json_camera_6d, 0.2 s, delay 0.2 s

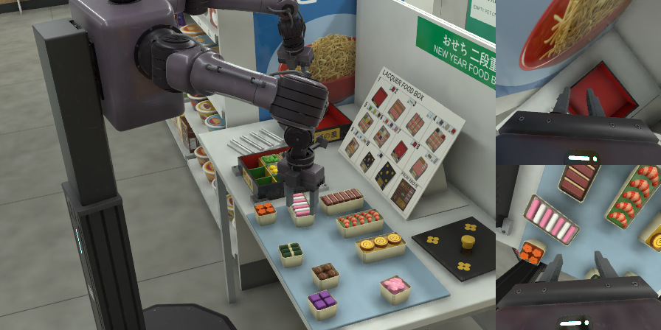R 135 102 1585, 6 86 50, 79 27 -56, 61. L 175 -294 2113, 20 67 72, 89 18 -42, 30. Base. Camera 980, -6 -87 -50
{"right": {"position": [0.135, 0.102, 1.585], "rotation": [0.612, -0.428, 0.665, 0.788, 0.265, -0.556], "gripper": 0.061}, "left": {"position": [0.175, -0.294, 2.113], "rotation": [0.408, -0.724, 0.557, 0.891, 0.181, -0.417], "gripper": 0.030}, "base": [0.000, 0.000, 0.000]}

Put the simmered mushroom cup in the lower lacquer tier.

{"right": {"position": [0.153, 0.150, 1.502], "rotation": [0.798, -0.341, 0.496, 0.599, 0.360, -0.715], "gripper": 0.061}, "left": {"position": [0.175, -0.294, 2.113], "rotation": [0.408, -0.724, 0.556, 0.891, 0.182, -0.417], "gripper": 0.030}, "base": [0.000, 0.000, 0.000]}
